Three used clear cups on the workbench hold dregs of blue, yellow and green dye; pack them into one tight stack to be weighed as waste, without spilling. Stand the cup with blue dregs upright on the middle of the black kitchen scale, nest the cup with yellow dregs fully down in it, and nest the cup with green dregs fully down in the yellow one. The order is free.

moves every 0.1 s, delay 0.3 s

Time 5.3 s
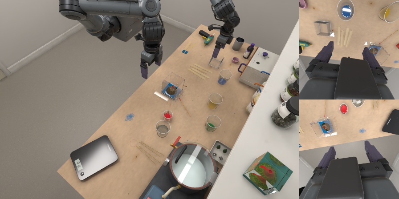C557 R506670400500600500441500419094e432600418 L607700467500600500441500419094e572621534

hold
L504505498499501499500
L510513496498502498500
L518523493497503497500
L525531490496505495500
L530538487494507494500e517531499
L533543486493508493500e519538500
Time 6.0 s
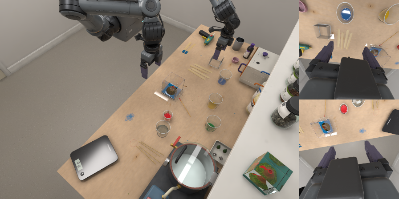C557 R506670400500600500441500419094e432600418 L610704465502600498439500421094e573623534

L532542487493508492500e515533502
L526535489493507493500e513529504
L519526492494506494500e511523505
L514518495496504495500
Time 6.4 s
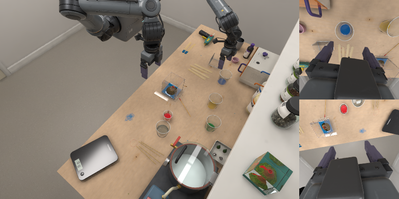C557 R506670400500600500441500419094e432600418 L624721460510599489431499428094e580636532

L507510497
L503504498499501499500
hold
hold
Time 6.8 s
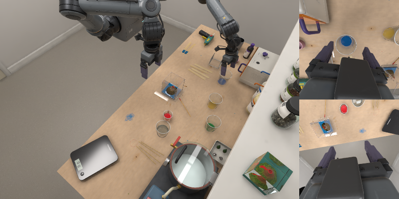C557 R506670400500600500441500419094e432600418 L631731457517597481426500433094e584646534

hold
L501507503
L502514506500500500497
L502520506
L501522503
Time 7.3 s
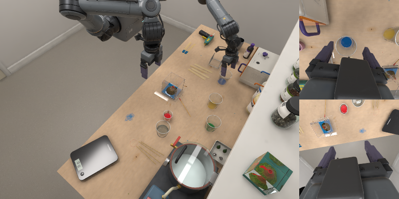C557 R506670400500600500441500419094e432600418 L632732457517597481425500434094e584646534

L500520501500500500496
L500515500
L500509500500500500497
hold
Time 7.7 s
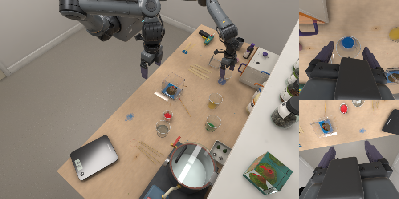C557 R506670400500600500441500419094e432600418 L632740459517597481425500434094e586651535

L500500500500500500497
hold
L500500500500500500497
hold
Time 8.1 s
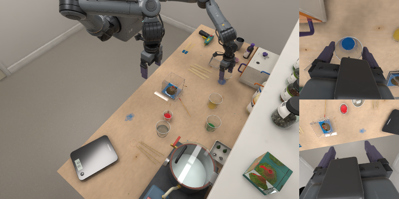C557 R506670400500600500441500419094e432600418 L632744459517597481425500434087e586653535

L500500500500500500497
hold
hold
L500491500
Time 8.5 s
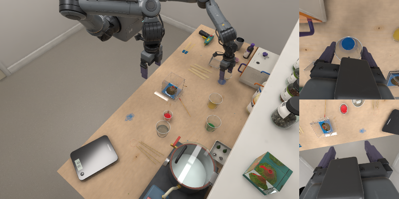C557 R506670400500600500441500419094e432600418 L632744459517597481425500434081e586653535

L500480500
L501469500
L500463500e496477503
L500457500e494474503
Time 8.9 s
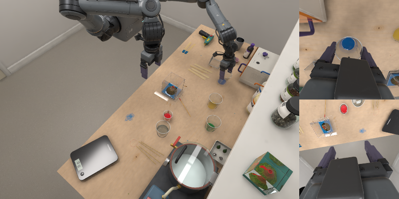C557 R506670400500600500441500419094e432600418 L632743459517597481425500434079e586653535

L499454501e493474502
L495456503
L492460506
L488469509
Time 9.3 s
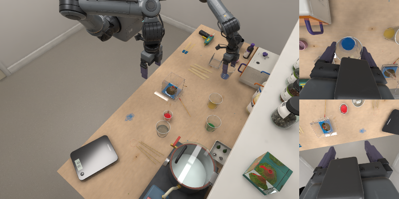C557 R506670400500600500441500419094e432600418 L632727459517597481425500433079e584643536

L485478511
L483487513
L483492513
L489497508
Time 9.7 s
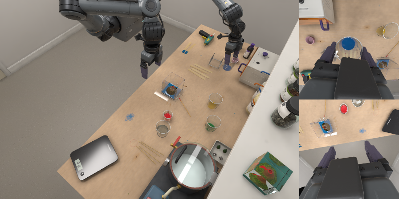C557 R506670400500600500441500419094e432600418 L630711461517597481425500434079e583633541

hold
hold
hold
hold
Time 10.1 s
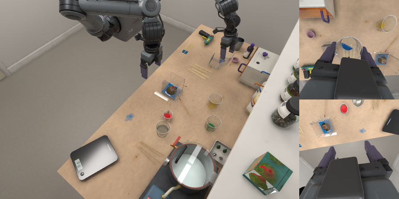C557 R506670400500600500441500419094e432600418 L622705466517597481425500433079e584630549

B501495494
B501487482
B502478469
B503470459
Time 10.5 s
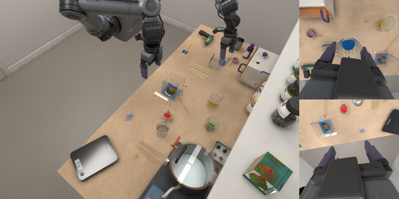C557 R506670400500600500441500419094e432600418 L622705466517597481425500433079e584630548

B503462449
B503456440
B503451433
B503447428
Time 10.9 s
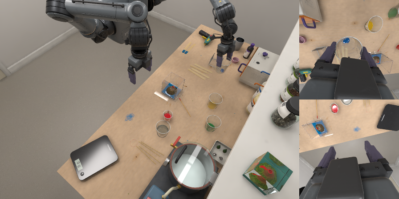C557 R490670389500600500434500425094e418600413 L612705445515597479420500440079e581630531

B502445426
B502446426
B503447427
B503450430
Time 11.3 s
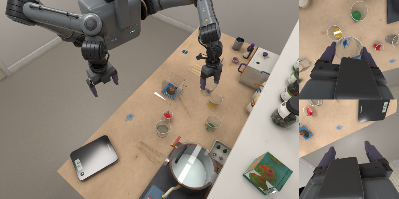C557 R450670369500600500420500440094e384600408 L580705400511597477409500458079e567630490

B502454436
B502459444
B503466454
B503474464
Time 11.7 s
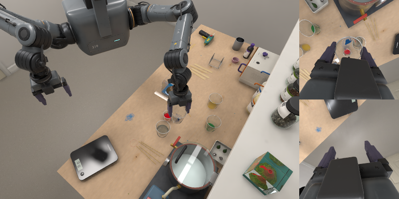C557 R401670358500600500409500459094e345600410 L535705358505597475402500479079e542630449

B502482475
B500491487
hold
hold
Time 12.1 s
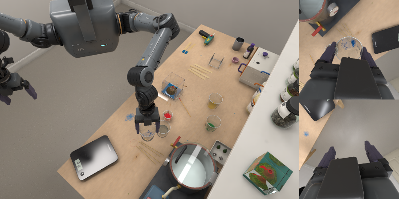C557 R367670356500600500404500473094e320600416 L500705337502597474400500494079e520630425

hold
hold
hold
hold
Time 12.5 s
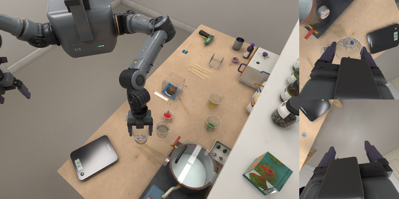C557 R363670357500600500403500475094e317600418 L495705335501597474400500496079e517630422

hold
hold
hold
hold
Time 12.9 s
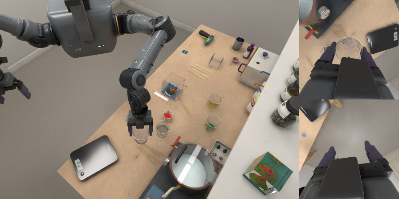C557 R363670357500600500403500475094e317600418 L495705334501597474400500496079e517630422

hold
hold
hold
hold
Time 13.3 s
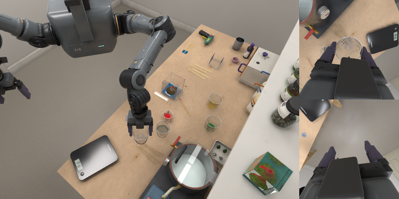C557 R362670357500600500403500475094e317600417 L495705334501597474400500496079e517630422

hold
hold
L491500498500503500500
L481500496500507500500
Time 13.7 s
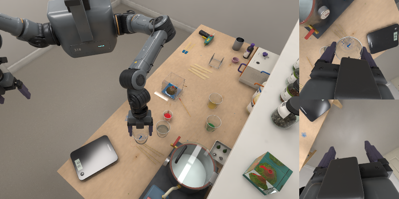C557 R362670357500600500403500475094e317600418 L495705334501597474400500496079e517630422

L471500494500512500500
L465500493500516500500
L458500492500519500500
L455500491500520500500e474498489
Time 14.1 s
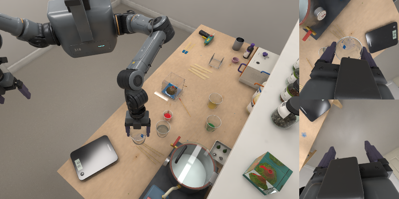C557 R363670357500600500403500475094e317600417 L491705333500597474400500501079e515630421

L460500492500519500500e475497491
L468499494500518500500
L478499496500513500500
L486500498499508501500
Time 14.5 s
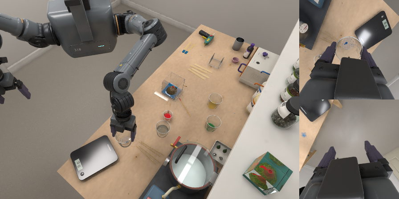C557 R362670357500600500403500475094e317600417 L473706330493597475404500528079e506630416

L493501499499504501500
L498500499
hold
L500500500
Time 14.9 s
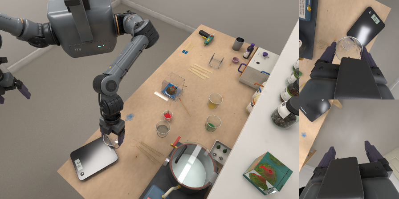C557 R362670357500600500403500475094e317600417 L462705328488597477412500548079e499630414

hold
hold
hold
hold
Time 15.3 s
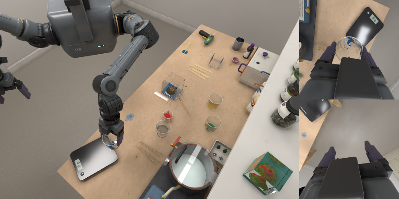C557 R362670357500600500403500475094e317600417 L461705327487596477413500549079e499630414

hold
hold
hold
hold
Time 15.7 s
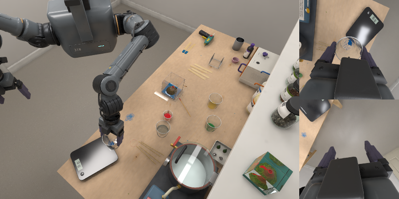C557 R362670357500600500403500475094e317600417 L462705328487596477412500548079e499630414

hold
hold
hold
hold
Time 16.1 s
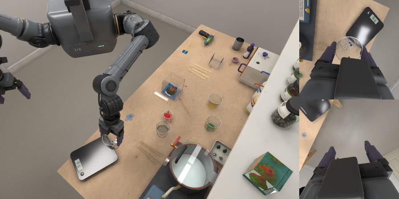C557 R362670357500600500403500475094e317600417 L462705328487596477412500548079e499630414

hold
hold
hold
hold
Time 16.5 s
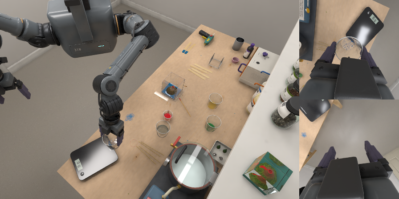C557 R362670357500600500403500475094e317600417 L462705328487596477412500548079e499630414

hold
hold
hold
hold
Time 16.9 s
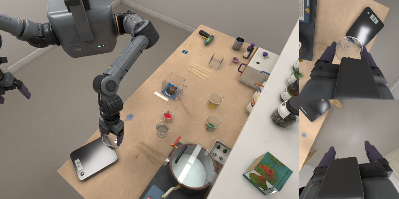C557 R362670357500600500403500475094e317600417 L462705328487596477412500548079e499630414

hold
hold
hold
hold
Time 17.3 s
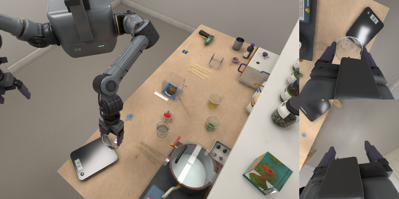C557 R362670357500600500403500475094e317600417 L462705328487596477412500548079e499630414

hold
hold
hold
hold
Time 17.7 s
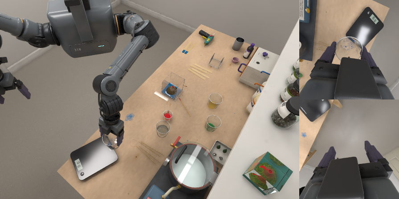C557 R362670357500600500403500475094e317600417 L462705328487596477412500548079e499630414

hold
hold
hold
L493505500501500499500
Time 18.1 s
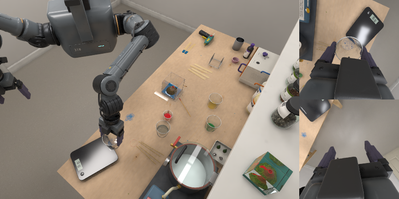C557 R362670357500600500403500475094e317600417 L462705328487596477412500548079e499630414

L485510499
L477516498
L474518498
L470522499
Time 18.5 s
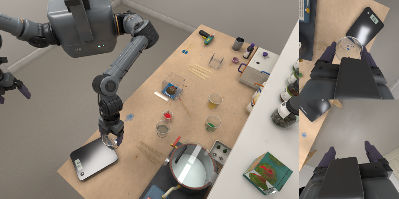C557 R363670357500600500403500475094e317600417 L461706328488597477412500548079e498630413

L469524498
L470526498
L473527498
L477528498e482515494
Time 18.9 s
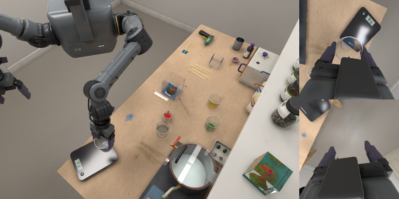C557 R363670357500600500403500475094e317600417 L449714327488597478412500548079e491635409

L482528499
L488526500
L494523499
L498518499
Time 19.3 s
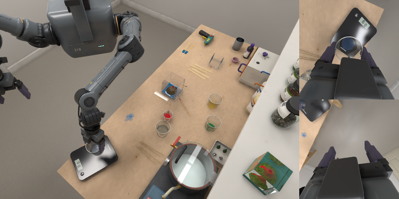C557 R362670357500600500403500475094e317600418 L437726326488597478412500548079e482643405

L500513500
L500509500
L500507500
hold
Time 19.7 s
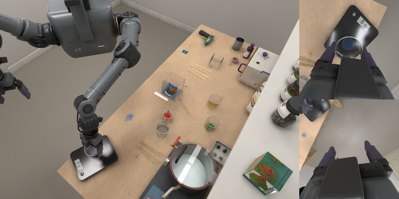C557 R362670357500600500403500475094e317600418 L434737325488597478412500548079e479649403

L500501500500500500516
hold
hold
hold
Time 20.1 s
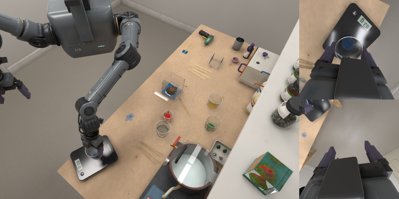C557 R362670357500600500403500475094e317600418 L434740325488597478413500548079e479651403

hold
hold
hold
hold
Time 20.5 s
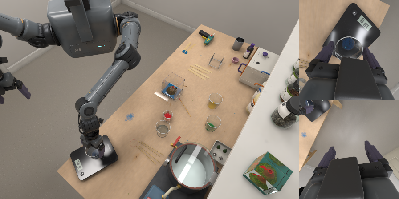C557 R362670357500600500403500475094e317600418 L434740325488597478413500548094e479651403

hold
hold
hold
hold
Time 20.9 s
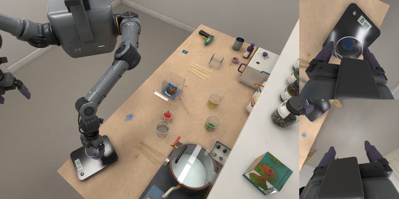C557 R362670357500600500403500475094e317600418 L434740325488597478413500548094e479651403

hold
hold
L500490500
L501479501
